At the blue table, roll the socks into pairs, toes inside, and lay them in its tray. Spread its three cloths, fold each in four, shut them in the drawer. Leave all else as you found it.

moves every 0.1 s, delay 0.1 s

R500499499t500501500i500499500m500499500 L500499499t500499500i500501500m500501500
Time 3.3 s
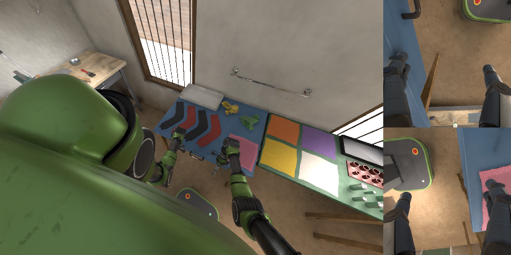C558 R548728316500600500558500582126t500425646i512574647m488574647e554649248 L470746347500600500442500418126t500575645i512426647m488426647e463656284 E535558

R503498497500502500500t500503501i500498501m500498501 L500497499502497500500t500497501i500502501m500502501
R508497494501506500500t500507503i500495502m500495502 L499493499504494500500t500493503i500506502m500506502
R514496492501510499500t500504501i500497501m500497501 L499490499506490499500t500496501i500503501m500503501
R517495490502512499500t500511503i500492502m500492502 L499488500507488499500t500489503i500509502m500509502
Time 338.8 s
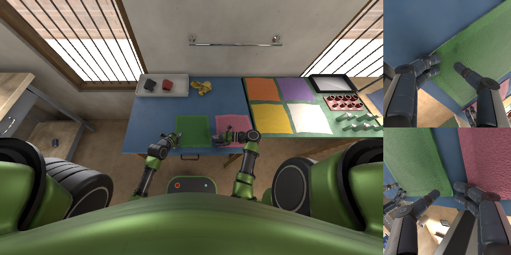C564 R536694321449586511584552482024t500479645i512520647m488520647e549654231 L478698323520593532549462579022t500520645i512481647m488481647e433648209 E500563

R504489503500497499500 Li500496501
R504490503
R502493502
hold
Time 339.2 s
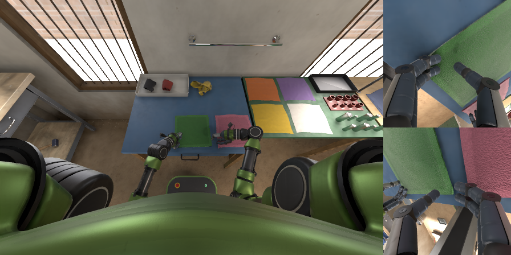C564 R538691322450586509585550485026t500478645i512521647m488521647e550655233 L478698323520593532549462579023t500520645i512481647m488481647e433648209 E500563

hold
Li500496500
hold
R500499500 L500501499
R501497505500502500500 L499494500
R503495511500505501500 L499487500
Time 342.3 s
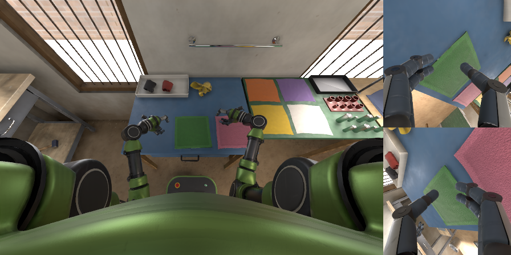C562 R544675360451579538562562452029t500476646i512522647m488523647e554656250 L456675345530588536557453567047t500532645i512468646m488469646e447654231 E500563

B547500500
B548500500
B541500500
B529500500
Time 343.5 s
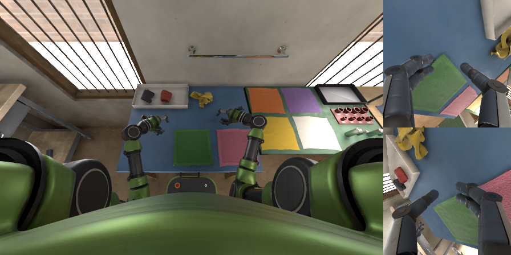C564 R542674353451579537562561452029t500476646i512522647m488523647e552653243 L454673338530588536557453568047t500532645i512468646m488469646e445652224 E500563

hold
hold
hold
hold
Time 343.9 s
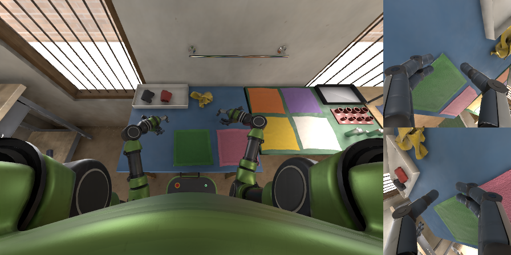C563 R546671359451579538562562451029t500476646i512522647m488523647e555651249 L458670344530588536557453567047t500532645i512468646m488469646e448649230 E500563

R499502507501501500500
R498504515501503501500
R498505522501504501500
R498506526502505502500t500501500i500499500m500499500
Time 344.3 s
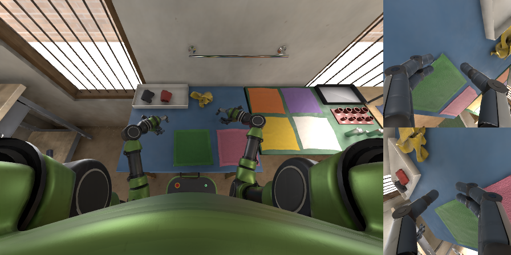C563 R546674360452578539561562451029t500476646i512522647m488523647e556652248 L458672342530588536557453568047t500532645i512468646m488469646e449650228 E500563

R497507530502505502500
R497509532502505502500
R497509534502506502500
R496510534503506502500
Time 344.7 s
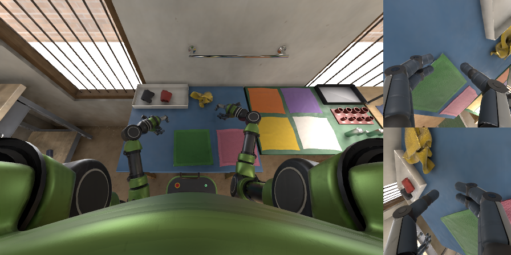C563 R545676371452576543556564448028t500477646i512522647m488522647e558652254 L458672342530588536557453568047t500532645i512468646m488469646e449650228 E500563

R497510535503506502500
R497509535503506502500t500501500i500499500m500499500
R497509535502506502500
R497509534502506501500
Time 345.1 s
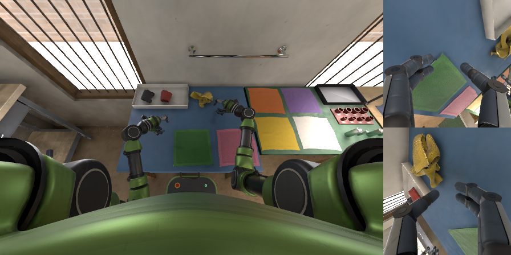C563 R544680384453574549551567446027t500478646i512521647m488521647e559651262 L458672342530588536557453568047t500532645i512468646m488469646e449650228 E500563

R496508532502506501500
R497507529502506501500
R497507526502505502500
R498506522502504501500
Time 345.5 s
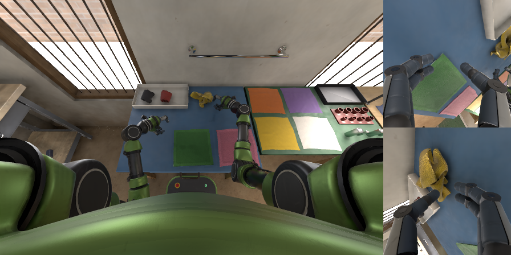C563 R543683395456572553546569444026t500478645i512521647m488521647e560649270 L458672342530588536557453568047t500532645i512468646m488469646e449650228 E500563

R499504515502503501500
hold
hold
hold
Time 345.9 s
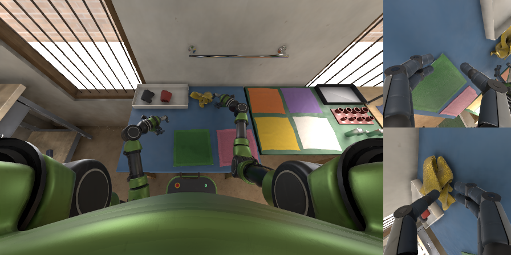C563 R543685401456571556543571444026t500478645i512521647m488521647e560648275 L458672342530588536557453568047t500532645i512468646m488469646e449650228 E500563

hold
hold
hold
R500498499
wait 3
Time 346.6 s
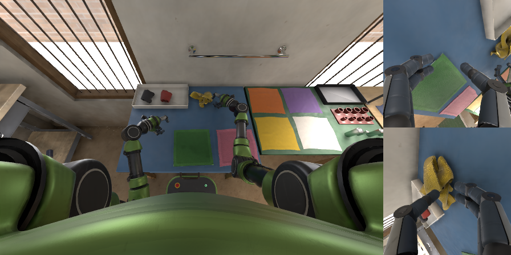C563 R543684401456571556543571444026t500478645i512521647m488521647e560648275 L458672342530588536557453568047t500532645i512468646m488469646e449650228 E500563

R498500500
R496502502
R494503504500501500500
R494503505
R493503506500502500500
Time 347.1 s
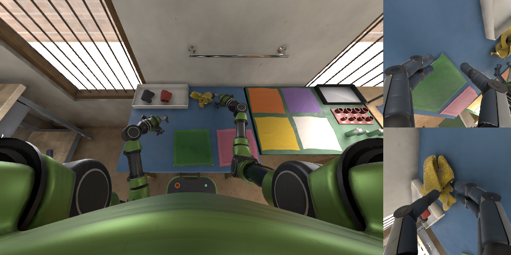C563 R541685401456571556543571444026t500478645i512521647m488521647e560648276 L458672342530588536557453568047t500532645i512468646m488469646e449650228 E500563

R493503506
R493503506
R492502507500501500500
R492502507
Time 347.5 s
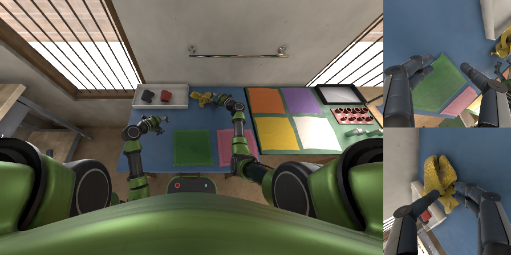C563 R539687404457571557542571443026t500478645i512521647m488521647e560647277 L458672342530588536557453568047t500532645i512468646m488469646e449650228 E500563

R493501508500502500500
R493500508
R493500507
R494499507
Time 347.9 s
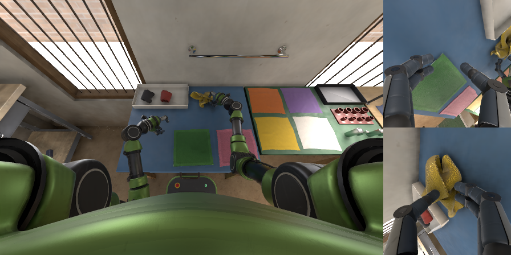C563 R537687407458571557541571442026t500478645i512521647m488521647e559646280 L458672342530588536557453568047t500532645i512468646m488469646e449650228 E500563

R494500507
R495500507
R496499506
R497499503
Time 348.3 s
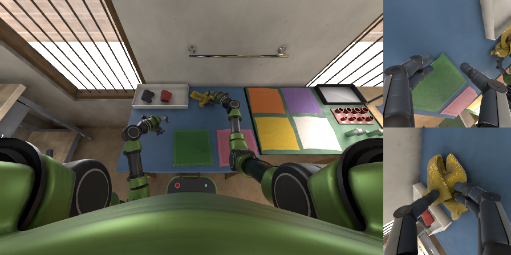C563 R534688409458571557541571442026t500478645i512521647m488521647e558645283 L458672342530588536557453568047t500532645i512468646m488469646e449650228 E500563

hold
hold
hold
hold
hold
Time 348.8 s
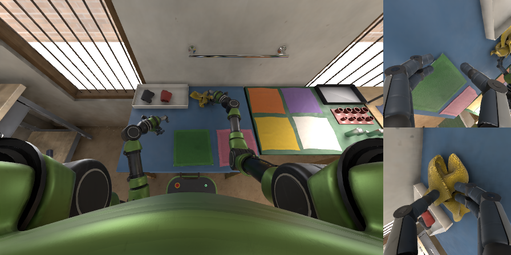C563 R534688410458571557541571442026t500478645i512521647m488521647e558645283 L458672342530588536557453568047t500532645i512468646m488469646e449650228 E500563

R500499500t500502499i500498499m500499499
Rt500507498i500494499m500495499
R500498500t500511496i500491497m500491497
Rt500512496i500491497m500491497
Rt500509497i500492498m500492498
Rm500495499
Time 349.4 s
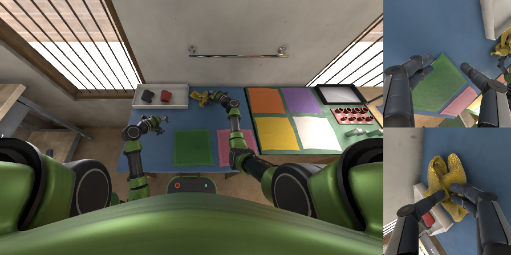C563 R534687411458571557541571442006t500489642i512512644m488512644e558645284 L458672342530588536557453568047t500532645i512468646m488469646e449650228 E500563

Rt500503500i500496500m500496500
Rt500503500i500496500m500496500
R499498500t500503499i500497499
Rt500504499i500496499m500496499
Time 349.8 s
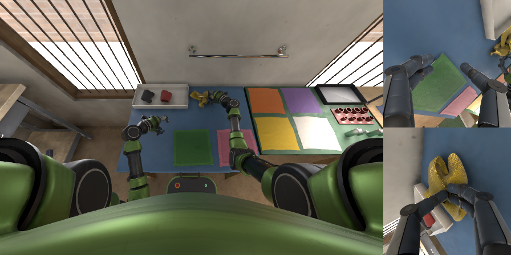C563 R534687411458571557541571442000t500493641i512507644m488509644e558645284 L458672342530588536557453568047t500532645i512468646m488469646e449650228 E500563

Rt500504499m500495499
R500498499t500504499
Rt500504499i500498500
Rt500505498m500494498
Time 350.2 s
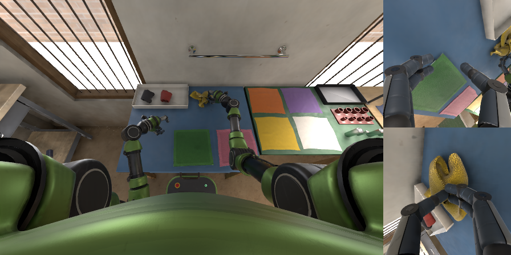C563 R534687411458571557541571442000t500494642i512505643m488509645e558645284 L458672342530588536557453568047t500532645i512468646m488469646e449650228 E500563

hold
Rt500506498i500497499
hold
Rm500493498
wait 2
R500489499501499500500i500497499
R500479499
R500470497
